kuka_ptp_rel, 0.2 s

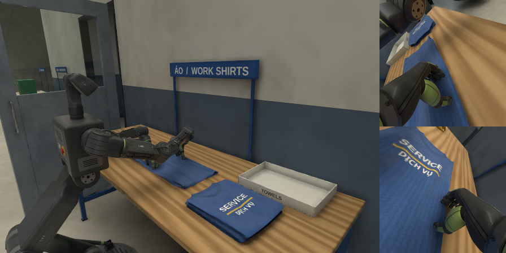R joints 66 6 -47 45 74 -74 -59, 618 -14 19, 7 0 -100, 14 99 1, 56, tips 15 12 125, 21 82 125, 4 82 125, -12 82 121, -28 85 109. L joints 52 26 -60 107 74 -74 -22, 392 -12 19, -1 0 -100, -2 100 0, 56, tips 15 -11 124, 21 -82 126, 4 -82 125, -13 -83 121, -28 -85 109. Torso joints 346. Base. Camera -243 -1181 619, 61 75 -26, 77 -64 -3

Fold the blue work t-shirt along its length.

R: PTP_REL {A1 -0.04, A2 -0.19, A3 0.01, A4 -0.49, A5 -0.01, A6 0.18, A7 -0.33}
R: GRIP(56.0)
L: PTP_REL {A1 -0.20, A2 0.01, A3 -0.09, A4 -0.21, A5 -0.10, A6 0.20, A7 -0.25}
L: GRIP(56.0)
